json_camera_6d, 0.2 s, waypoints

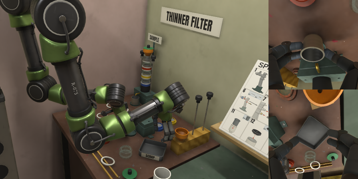R 113 193 1039, -6 91 42, 40 40 -82, 62, tips 0 -40 139, 12 39 139, -12 39 139. L -47 183 1159, 20 86 47, -24 -42 87, 41, tips 0 29 129, 12 -29 130, -12 -29 130. Base. Camera 695, 5 -91 -42
{"right": {"position": [0.113, 0.193, 1.039], "rotation": [0.915, -0.120, 0.385, 0.399, 0.404, -0.823], "gripper": 0.062, "thumb": [0.000, -0.040, 0.139], "index": [0.012, 0.039, 0.139], "middle": [-0.012, 0.039, 0.139]}, "left": {"position": [-0.047, 0.183, 1.159], "rotation": [-0.949, 0.288, -0.126, -0.244, -0.422, 0.873], "gripper": 0.041, "thumb": [0.000, 0.029, 0.129], "index": [0.012, -0.029, 0.130], "middle": [-0.012, -0.029, 0.130]}, "base": [0.000, 0.000, 0.000]}

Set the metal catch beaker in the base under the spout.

{"right": {"position": [0.113, 0.193, 1.039], "rotation": [0.915, -0.120, 0.385, 0.399, 0.404, -0.823], "gripper": 0.062, "thumb": [0.000, -0.040, 0.139], "index": [0.012, 0.038, 0.140], "middle": [-0.012, 0.038, 0.140]}, "left": {"position": [-0.038, 0.188, 1.169], "rotation": [-0.952, 0.283, -0.119, -0.235, -0.423, 0.875], "gripper": 0.027, "thumb": [0.000, 0.024, 0.127], "index": [0.012, -0.024, 0.129], "middle": [-0.012, -0.025, 0.129]}, "base": [0.000, 0.000, 0.000]}
